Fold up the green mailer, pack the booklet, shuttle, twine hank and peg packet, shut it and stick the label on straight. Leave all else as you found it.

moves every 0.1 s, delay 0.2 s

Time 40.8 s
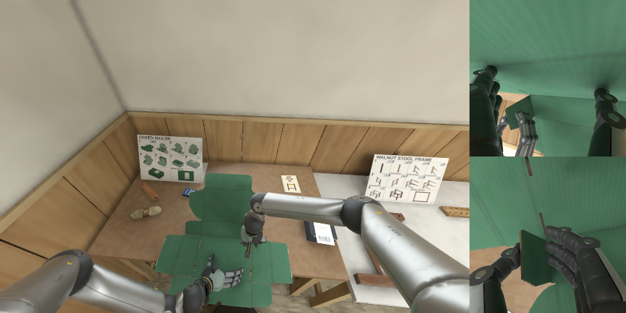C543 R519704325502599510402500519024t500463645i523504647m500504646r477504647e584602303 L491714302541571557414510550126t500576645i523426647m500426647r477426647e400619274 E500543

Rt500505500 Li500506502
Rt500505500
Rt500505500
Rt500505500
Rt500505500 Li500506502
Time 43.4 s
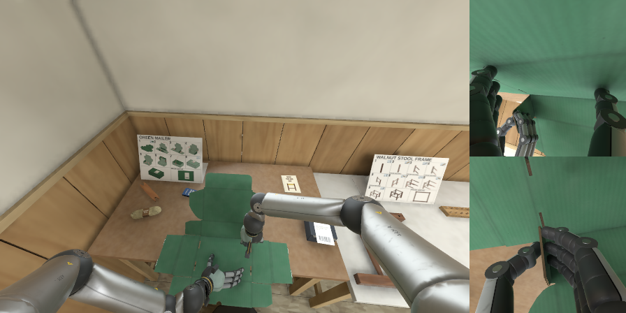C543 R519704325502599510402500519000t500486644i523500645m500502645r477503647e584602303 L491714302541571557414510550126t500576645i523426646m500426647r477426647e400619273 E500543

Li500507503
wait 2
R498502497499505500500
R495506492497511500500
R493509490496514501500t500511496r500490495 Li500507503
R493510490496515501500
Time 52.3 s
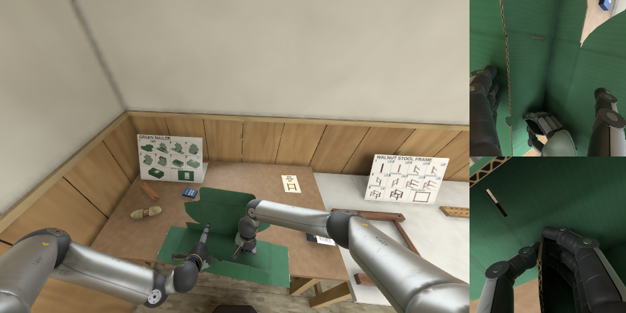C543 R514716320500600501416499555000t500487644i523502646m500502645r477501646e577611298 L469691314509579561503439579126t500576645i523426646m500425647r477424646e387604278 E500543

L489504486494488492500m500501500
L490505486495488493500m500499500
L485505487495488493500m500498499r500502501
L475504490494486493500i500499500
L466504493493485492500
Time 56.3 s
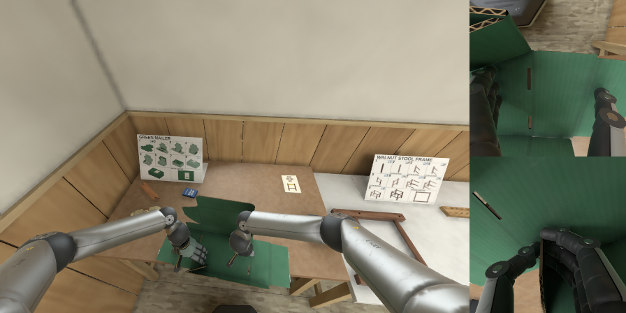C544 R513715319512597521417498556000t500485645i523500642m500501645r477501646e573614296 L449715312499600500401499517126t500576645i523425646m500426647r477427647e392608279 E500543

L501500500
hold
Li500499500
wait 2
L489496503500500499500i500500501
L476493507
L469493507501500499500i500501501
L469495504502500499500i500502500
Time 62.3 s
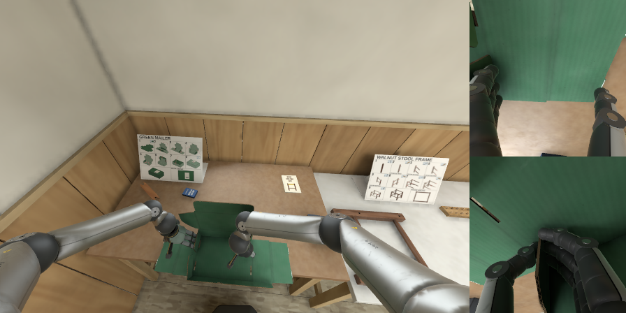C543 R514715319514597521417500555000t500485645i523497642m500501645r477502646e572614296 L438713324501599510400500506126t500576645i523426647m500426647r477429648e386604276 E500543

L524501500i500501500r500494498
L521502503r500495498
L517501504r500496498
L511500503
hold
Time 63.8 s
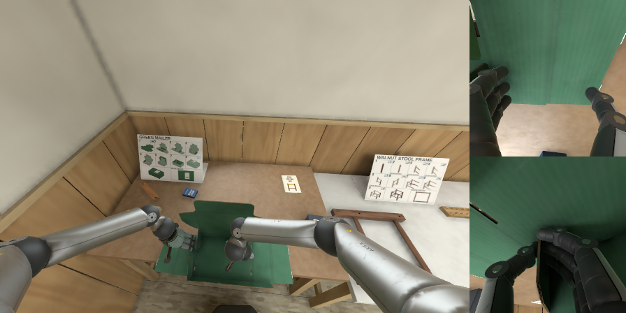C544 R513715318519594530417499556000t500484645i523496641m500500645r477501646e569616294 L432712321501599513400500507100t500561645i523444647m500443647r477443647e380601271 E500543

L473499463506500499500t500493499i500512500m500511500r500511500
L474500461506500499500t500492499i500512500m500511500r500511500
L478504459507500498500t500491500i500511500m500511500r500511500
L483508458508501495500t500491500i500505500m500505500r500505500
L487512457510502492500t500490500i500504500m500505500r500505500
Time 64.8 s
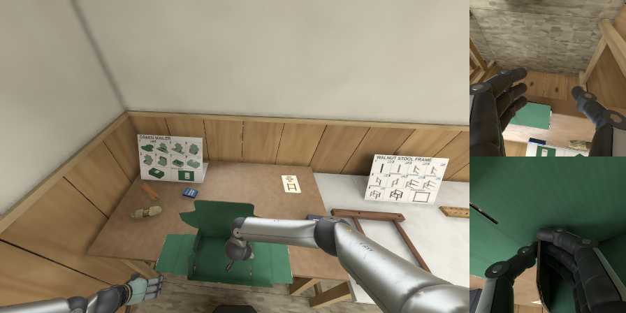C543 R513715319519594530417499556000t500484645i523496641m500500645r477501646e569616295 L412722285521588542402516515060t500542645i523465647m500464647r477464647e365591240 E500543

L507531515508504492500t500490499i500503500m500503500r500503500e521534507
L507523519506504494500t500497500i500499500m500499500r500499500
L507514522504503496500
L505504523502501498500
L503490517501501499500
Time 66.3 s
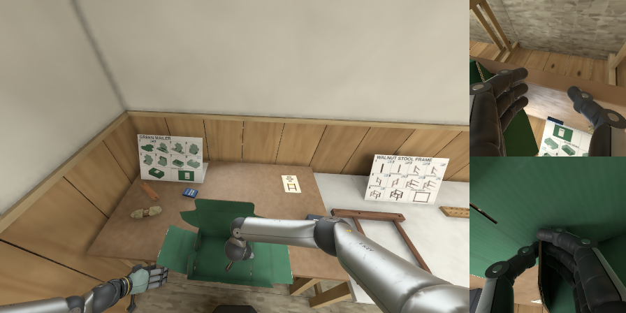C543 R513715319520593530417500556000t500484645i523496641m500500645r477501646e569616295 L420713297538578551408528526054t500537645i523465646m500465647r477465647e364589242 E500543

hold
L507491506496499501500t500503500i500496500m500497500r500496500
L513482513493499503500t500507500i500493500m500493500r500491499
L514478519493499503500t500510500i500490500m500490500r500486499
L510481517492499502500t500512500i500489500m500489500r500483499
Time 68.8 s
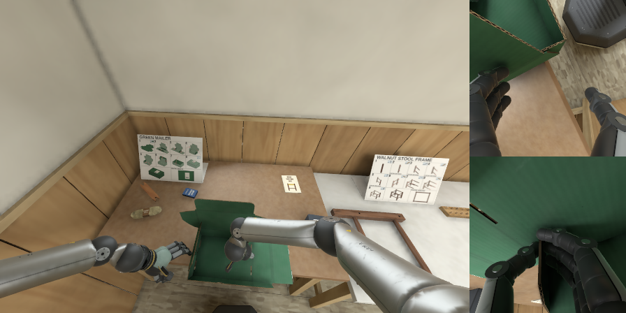C543 R514715319520593530417500556000t500484645i523495641m500500645r477501646e569616295 L445695298535592519451535420104t500562645i523442646m500440647r477439646e365587252 E500543

L528502497500482498500
L528504498502483499500i500495500
L522504503502488501500i500498500
L514503508500494502500
L508503513i500502500
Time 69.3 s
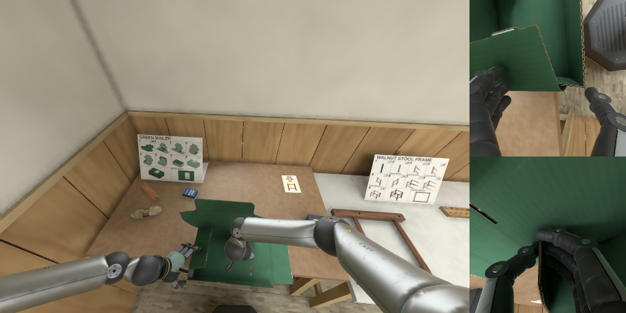C543 R513715319520593530417499556000t500484645i523495641m500500645r477501646e569616295 L457696298531590530480537410104t500562645i523435646m500440647r477439646e369596252 E500543

L505503515498500502500i500503500e508505516
L506503512496504505500i500504500
L507503509495507509500
L509504505494510511500i500503501
L509504503493512512500t500498500
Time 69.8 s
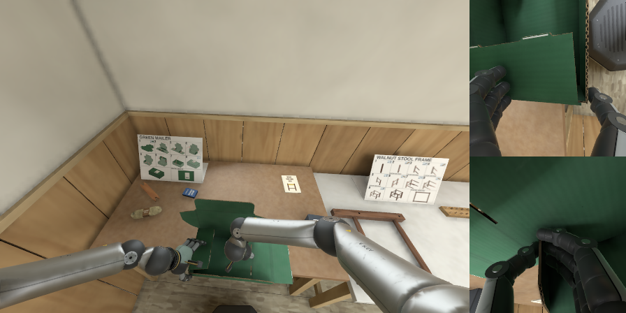C543 R513715319520593530417500556000t500484645i523495641m500500645r477501646e569616295 L460697304526593525475531408106t500564645i523438646m500440647r477439646e374600260 E500543

L503502499495515510500i500502501m500501500
L496501495498518507500t500496500
L491502492499520505500i500499500
L490502491499520504500r500503501
L488502491499520503500t500500501m500502500r500504501
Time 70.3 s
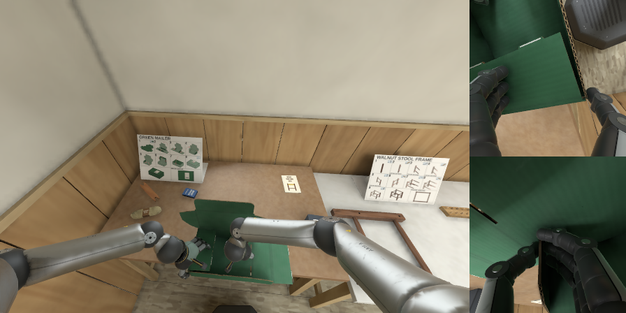C544 R513715319520593530417500556000t500484645i523495641m500500645r477501646e568616295 L460698302517597514447522418105t500562645i523440647m500438647r477437646e379602268 E500543

L486502491499520503500t500501500
L486501493500520503500t500501500i500501500m500503500r500505502
L486501496500520502500r500506502
L489501500500520502500
L492502504500520503500r500506501
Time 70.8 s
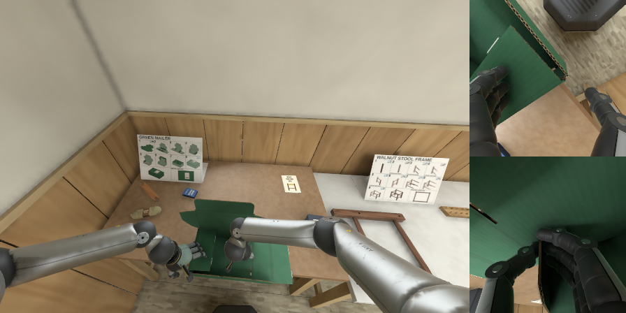C544 R513715319520593530417500556000t500484645i523495641m500500645r477501646e568616295 L454698299518598509421520442104t500562645i523439647m500440646r477437647e376598267 E500543

L495501506500520503500r500506501e504496512
L497501506501518503500m500500501r500506501
L498501504500512502500m500499500
Lm500499500
hold
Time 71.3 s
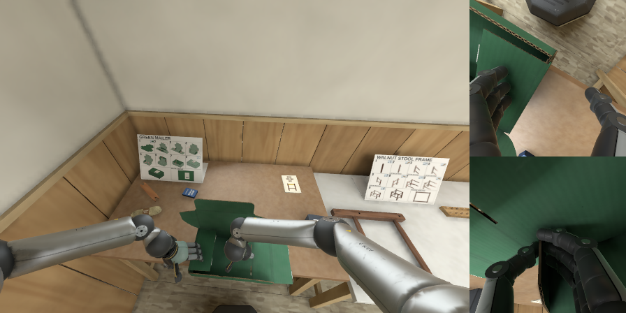C544 R513715319520593530417500556000t500484645i523495641m500500645r477501646e568616295 L451698303517598506407518469104t500562645i523440647m500440647r477441647e376595270 E500543

Lr500502500
L500501499500501501500t500498500i500501500m500502500
L501501501501506501500t500495500i500505500m500505500r500505500
L502502503503511500500t500491500i500508500m500509500r500508500
L503502504504514499500t500489500i500511500m500511500r500510500
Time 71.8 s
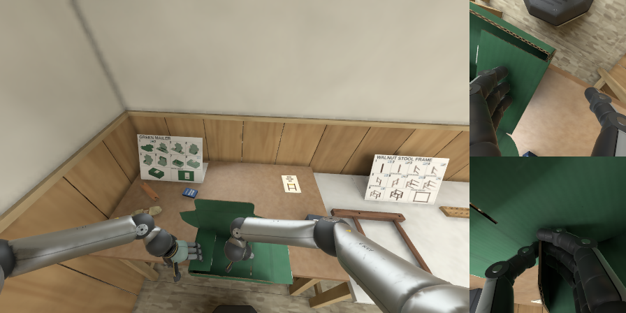C544 R513715319520593530417500556000t500484645i523495641m500500645r477501646e568616295 L451698303517598506406519473101t500560645i523441647m500441646r477442647e376595270 E500543

L503501503504514499500t500491500i500512500m500512500r500511500
L503501503504513499500t500493500i500513500m500512500r500511500
L504501504504513499500t500495500i500513500m500512500r500511500
L504500504504514499500t500494500i500513500m500511500r500505500
L504500503504513499500t500493500i500511500m500505500r500505500
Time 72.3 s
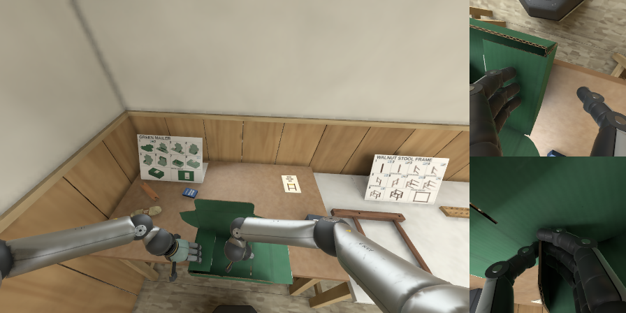C544 R513715319520593530417500556000t500484645i523495641m500500645r477501646e568616295 L453698306523597509403523498075t500549645i523453646m500457646r477458647e375595270 E500543

L504500501503508499500t500492500i500505500m500504500r500505500
L503500500t500491500i500505500r500504500
L503500499t500496500i500505500
L504500499500500501500t500496500i500505500
L506500499i500505500
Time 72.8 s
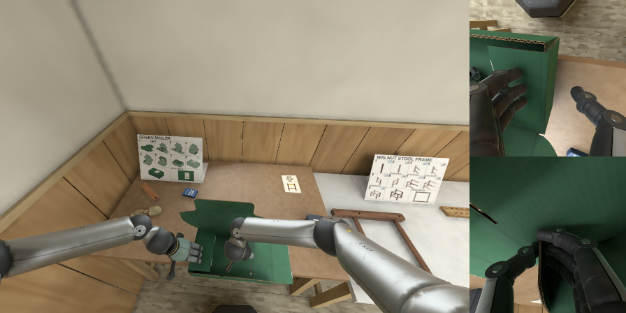C544 R513715319520593530417500556000t500484645i523495641m500500645r477501646e568616295 L455698307526596510404525510058t500540645i523459646m500464646r477464647e375594270 E500543

L507500499t500493499i500503500m500504500r500504500
L507499499t500485497i500506500m500508499r500508499
L507499499t500499500i500501501m500500501r500499500
L508499499t500504501m500497500r500497500
L508500499
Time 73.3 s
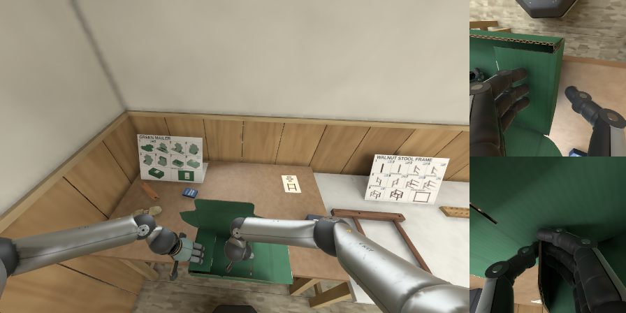C544 R513715319520593530417500556000t500484645i523495641m500500645r477501646e568616295 L457697306525596510404524510044t500530644i523466646m500468646r477468646e377596271 E500543

L506500499m500498500
Li500499500
hold
hold
R501500500500500500500 Li500499500
hold
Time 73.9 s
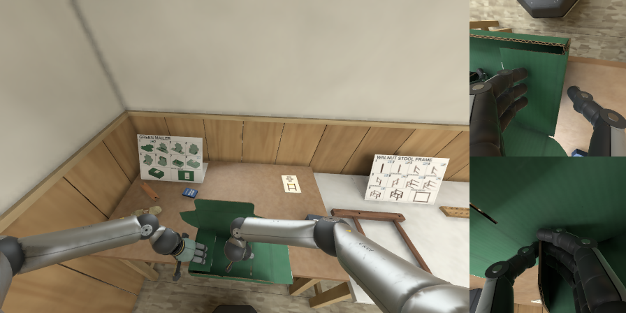C544 R513715319520593530417500556000t500484645i523495641m500500645r477501646e568616295 L459697306525596510404524510055t500537645i523465647m500464647r477465646e378597272 E500543

hold
hold
R501499499500500500500 Li500499501
hold
hold
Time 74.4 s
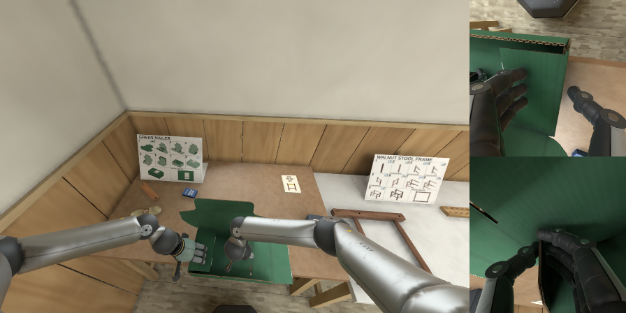C544 R513715318519594529417500556000t500484645i523495642m500501645r477501646e568616295 L459697306525596510404524510055t500537645i523464646m500464647r477465646e377596272 E500543

hold
hold
Rt500507497i500499500m500498499r500497498 L503503497508500500500t500496500i500504500m500504500r500503500
Rt500499500i500499500m500499500r500499500 L505505496515500501500t500495500i500506500m500505500r500505500
R500500499i500501500m500501500r500501500 L504507495511499503500t500495500m500505500
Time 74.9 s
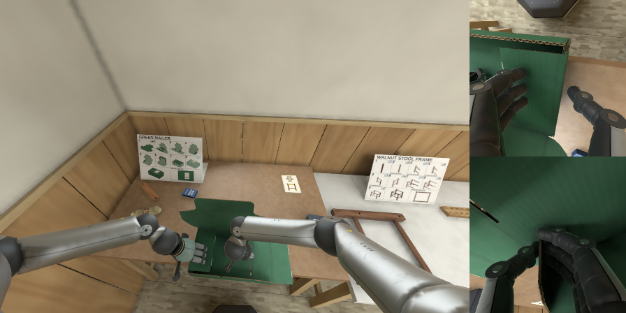C544 R513715318519594528417500556000t500484645i523496642m500501645r477502647e568616294 L460698306525596514404524511054t500536645i523464647m500465647r477465646e377597270 E500543

R501498499502500499500 L503508497505499504500t500495500i500506500m500505500r500505500
R505485499503499498500t500500499i500502500m500502500r500501500 L502510500502499506500t500499500i500506500m500505500r500505500
R508471498i500502501m500502500r500502500 L501511501501498507500i500500499m500505500r500505500
R507462499t500496500i500506501m500506500r500505500e499479519 L500510500501498507500m500505500r500505500
R505460499t500491500i500516503m500513501r500513499e486451542 L499509499501498507500i500499500m500505500r500505500
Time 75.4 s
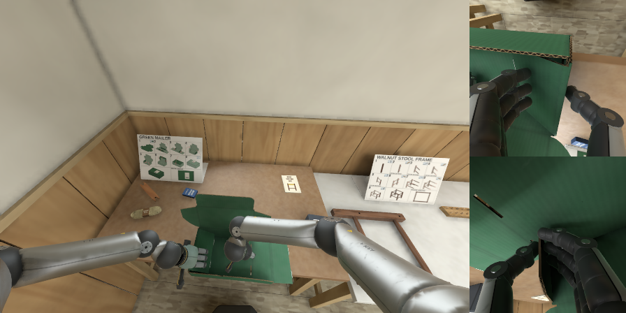C544 R514708318520593531416500555003t500482645i523497643m500502645r477504647e570616294 L461702305517596524402515511042t500533645i523470647m500472647r477472647e379601269 E500543

R501460500500499501500t500487499i500519503m500517501r500519498e486443544 L498509499501498507500m500505500r500505500
R495465500500497504500t500488500i500521503m500517501r500518500e498459527 L497509500501499507500i500499500m500501500r500505500
R485475500500494509500t500489500i500518502m500515501r500514501e512481509 L497508500501499507500i500499500r500505500
R477487500500492513500t500490500i500516501m500514500r500511501 L498506499500498506500m500499500r500505500
R474494501500491514500t500489500i500514500m500513500r500511500 L499505499500499504500r500505500
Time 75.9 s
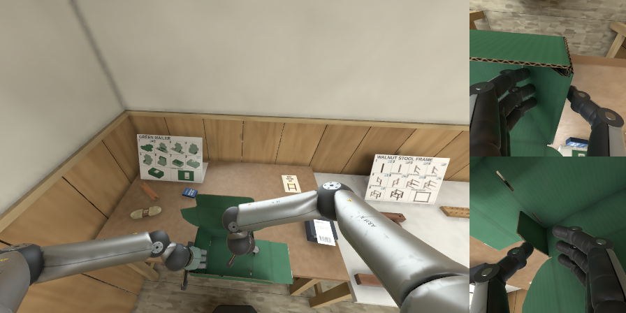C544 R511690318511594533414492550037t500468645i523521647m500523647r477525646e569595309 L459706306505596526400503509040t500533645i523468647m500475647r477480646e384605271 E500543

R473495501501491515500t500490500i500512500m500511500r500510500 L498505499t500493498i500503499m500503499r500502499
R471495501501490516500r500507500e524495497 L496505499
R471495501501490516500t500497500m500504500e523493498 L495505499t500494499i500503500m500504500
R471495502501490516500t500501500e520495497 L495504499m500503500r500503500
R471495503501490516500e517497497 L496502499i500502500r500504499
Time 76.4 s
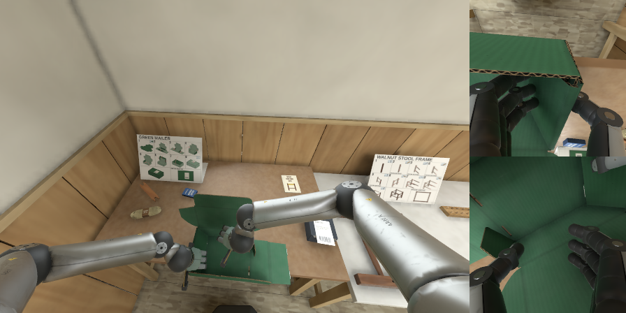C544 R495687319480592533412469535062t500457645i523537647m500537647r477537647e580594308 L457708306502597526400500508033t500528644i523470646m500477646r477481646e385606272 E500543

R472495502501490516500t500503500e514499496 Lt500497500i500502500m500503500r500503500
R472495503501490517500e511501496 Lt500496500i500503500r500503500
R472496503501490517500t500502500e508503496 Lt500495499i500503500m500504499r500504500
R472495503502490516500e503506496 Lt500493499i500503500m500505499r500505500
R472495502502490516500e500508495 L500500500t500493498i500503499m500505499r500506499
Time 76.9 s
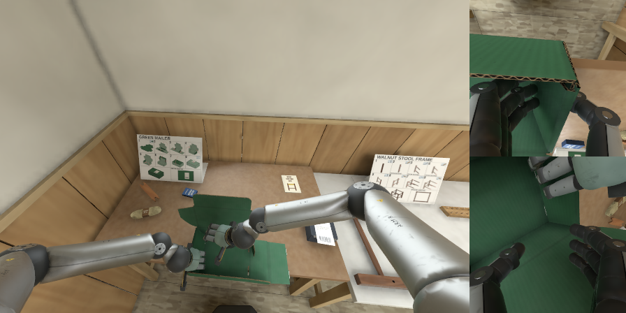C544 R479684321450582528420444519061t500459645i523537647m500538647r477538647e586593307 L456709306502597526400500508029t500526644i523474646m500479646r477483646e384606271 E500543

R472496503501490516500e497509496 Lt500492498i500504499m500505499r500506498
R471496503501490516500e493511496 Lt500491498m500505499r500507498
R471496503501491516500e490512496 Lt500491498i500503500m500505499r500507498
R471496502501491516500e487513496 Lt500491498i500503500m500505499r500508498
R472498502501490516500e483514496 Lt500490497i500504499m500506498r500509497
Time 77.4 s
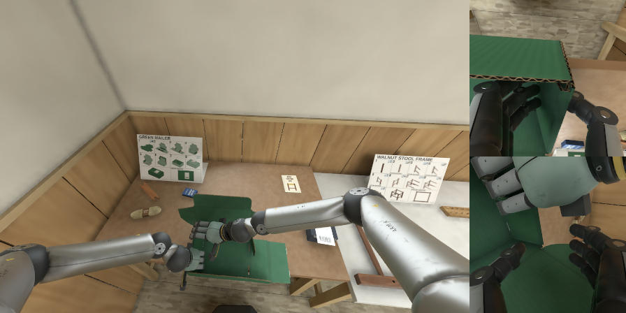C544 R463682322425564518436423505060t500460645i523537647m500538647r477538647e583598305 L456709306502597526400500508021t500522644i523478645m500483646r477485646e384606271 E500543

R478505502501492513500 Lt500489497m500507498r500510497
R487515501501496508500 Lt500488496i500504499m500508498r500511496
R494514499501498504500 Lt500488496
R499506499 Lt500487495m500509497r500512496
Lt500486495i500504499
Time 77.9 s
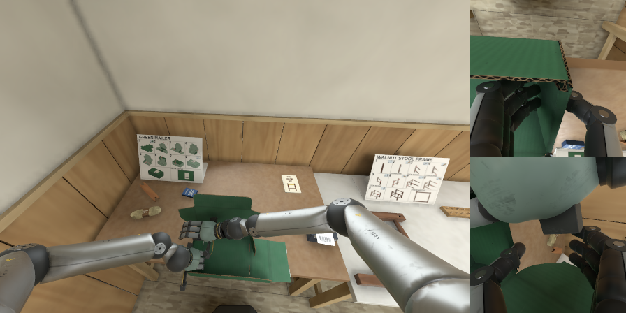C544 R452686323413548509452413497060t500460645i523537647m500538647r477538647e575606301 L456709306502597526400500508020t500521644i523481645m500483646r477486646e385606271 E500543

Lt500485494m500509497
Lt500484494i500505499m500509497r500512495
hold
Lt500482493i500505499m500510497r500513495
hold
Lt500481492i500506498m500511496r500515494
hold
Lt500479491i500507498m500512496
hold
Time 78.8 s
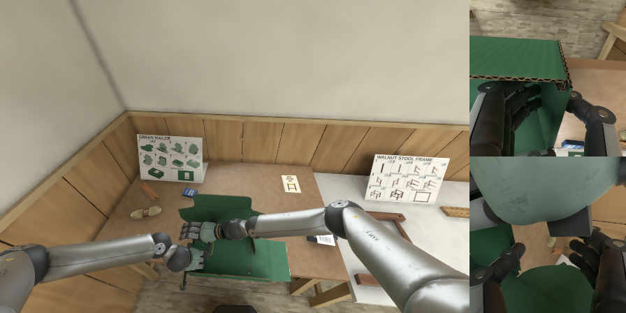C544 R452686323413548509452412497060t500460645i523537647m500538647r477538647e575606301 L456709306502597526400500508018t500520644i523482645m500484646r477487646e384606271 E500543

Lt500478491i500507498m500513496r500516494
Lt500477490i500508498m500513495r500517493
L501500499
Lt500476489m500514495
Lt500475488i500509497r500518492
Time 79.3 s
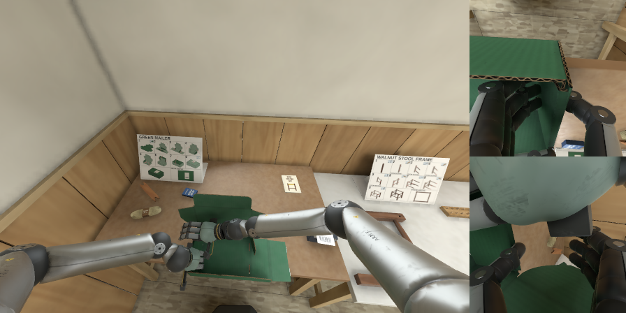C544 R452686323413548509452412497060t500460645i523537647m500538647r477538647e575606301 L456709306502597526400500508017t500520644i523482645m500485646r477487646e384606271 E500543

hold
Lt500474488m500515495r500519492
Lt500473487i500509497
hold
Lt500472486i500509497m500515494r500519491
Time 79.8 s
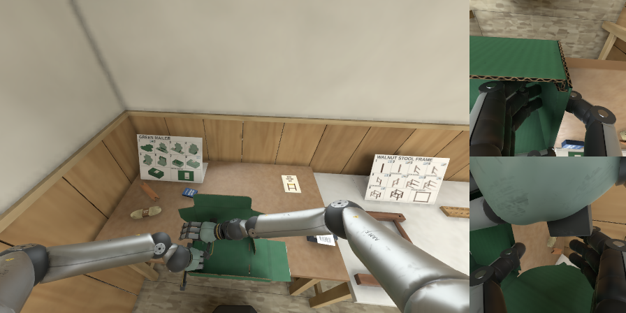C544 R452686323413548509452412497060t500460645i523537647m500538647r477538647e575606301 L456709306502597526400500508016t500520644i523483645m500486646r477488646e384606271 E500543

Lt500471485i500511496m500516493r500521490
hold
hold
Lt500478488i500508498m500514495r500518492
Lt500482491i500507498m500512496r500516493
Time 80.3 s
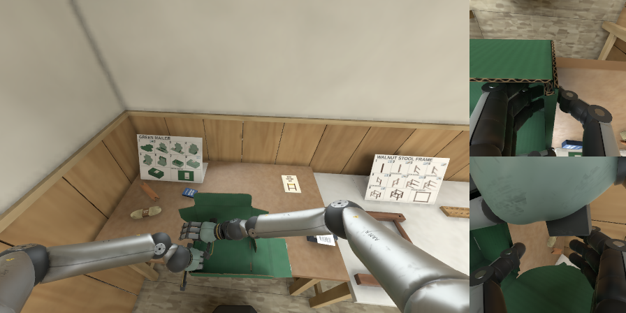C544 R452686323413548509452412497060t500460645i523537647m500538647r477538647e575606301 L456709306502597526400500508003t500512642i523488644m500490644r477493644e385606271 E500543

Lt500487494i500504499m500509497r500513494
Lt500483492i500506498m500510496r500515493
Lt500480489i500508497m500512495r500516492
Lt500477487i500509496m500513494r500517491
Li500509497
Lm500514494r500518491
Lt500482491i500507498m500511496r500515493
Lt500485494i500505499m500509497r500514494
Lt500484492i500506498m500510496
Lt500483492
Lt500479489i500508497m500512495r500516492
R501504500500497501500 Lt500476487i500510496m500514494r500518491
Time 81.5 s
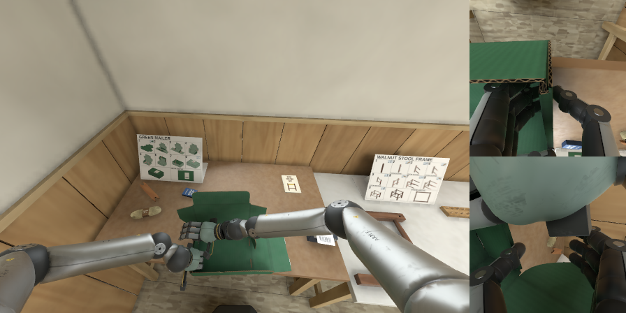C544 R452686323413548509452412497060t500460645i523537647m500538647r477538647e575606301 L456709306502597526400500508004t500513643i523488645m500491645r477494645e385606271 E500543

R501513502500491501500
R502515502500491501500 Lt500475486i500511495m500515493r500519490
R503514501 Lt500481490i500508497m500512495r500517492
R502511500500499500500t500490501 Lt500484493i500506498m500510496r500515493
R501509500t500485502
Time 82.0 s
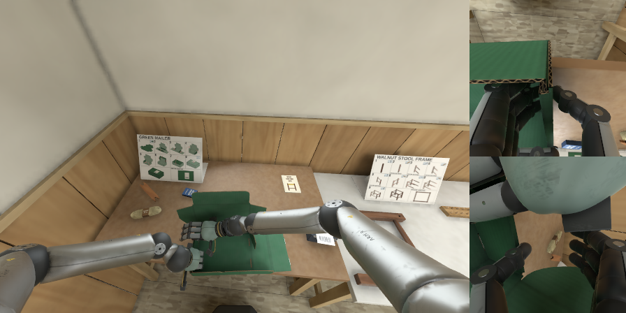C544 R452690324411546501454412492048t500471643i523537647m500538647r477538647e571607302 L456710306502597526400500508003t500513643i523488645m500491646r477494645e384606272 E500543

R501509500t500481502 Lt500481491i500508497m500512495r500516492
Rt500478503 Lt500477488i500509496m500513494r500518491
Rt500475503 Lt500474486i500511496m500514494r500519490
Rt500472502
Rt500470502 Li500511495m500515493
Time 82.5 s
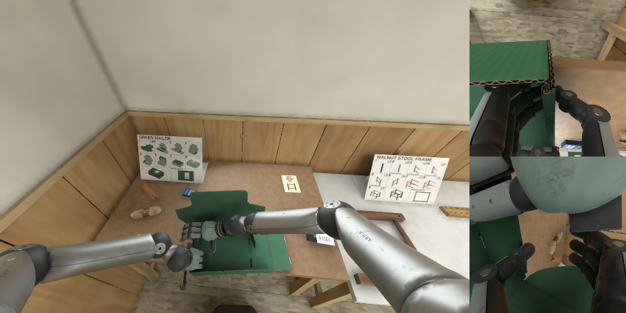C543 R452690325411546500454412492047t500473643i523537647m500538647r477538647e570607302 L456709306502597526400500508004t500513643i523488645m500492646r477495646e384606272 E500543

Rt500468501 Lr500520489
Rt500466501
Rt500464500
Rt500463500
Rt500462499
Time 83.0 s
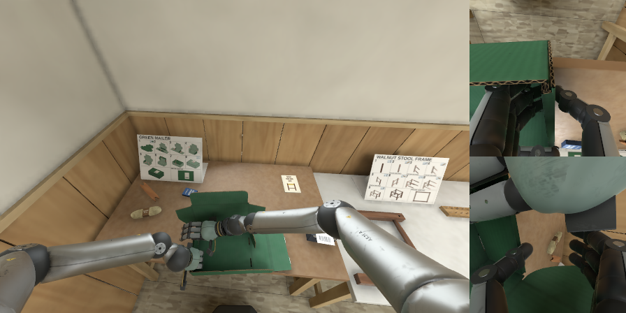C543 R452690325411546500454412492050t500470643i523537647m500538647r477538647e570607303 L456710307502597526400500508003t500513643i523489645m500492646r477495646e384606272 E500543

Rt500461498
Rt500460497
Rt500460496
Rt500459496
R504513500t500481501i500498500m500498500r500498500
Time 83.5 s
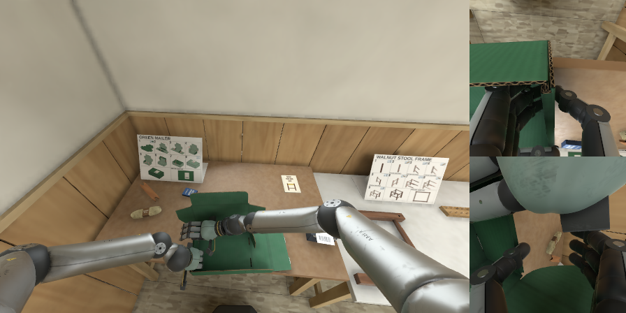C543 R451689325411546500454412492054t500466644i523537647m500538647r477538647e570607303 L456710307502597526400500508003t500513643i523489645m500492646r477495646e384606272 E500543

R503506500t500493501i500499500m500499500r500499500
R500497500t500505500i500495499m500496499r500495499 L500498499
R498487500500500500500t500517496i500489498m500489498r500489498 L499497497500502500500
R498481498500501500500t500529491i500484497m500484497r500484497 L497498495500505500500
R500485494500506500500t500496501i500501501m500500501r500501501 L497498493500507500500t500477488m500514494r500519490
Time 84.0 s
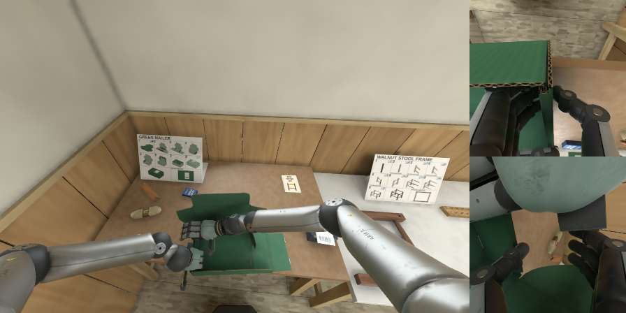C544 R452687324412548500453412493046t500470644i523532646m500533646r477532646e572605303 L456709305502597525400500509003t500513643i523488645m500491646r477495646e384606271 E500543

R502493492500510501500 L498499493500507500500t500482491i500509496m500511495r500516491
R503498494500508501500 L499499495t500480489i500511495m500513494r500518490
R502500497r500503500 L500500498500502500500t500480490i500510496r500517491
Ri500501500 Lt500484493i500508497m500511496r500515492
Lt500483492i500509496m500512495r500516491
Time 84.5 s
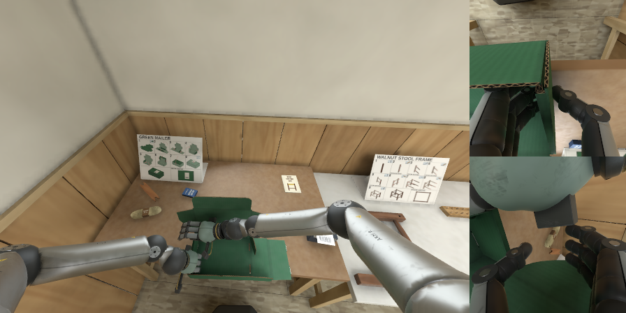C544 R452683323412547510452412498047t500467645i523533647m500532647r477533647e576606301 L455709304505597525402500518004t500512643i523487645m500491646r477495646e382604270 E500543

Lt500478489i500512495m500514493r500519490
R500499499 L500499500501502500500t500483492i500509496m500512494r500516491
R499499499 L500499501501505500500t500484493m500511495r500515492
L499499502500506500500
L499499503500506500500t500481491i500511495m500513494r500517491
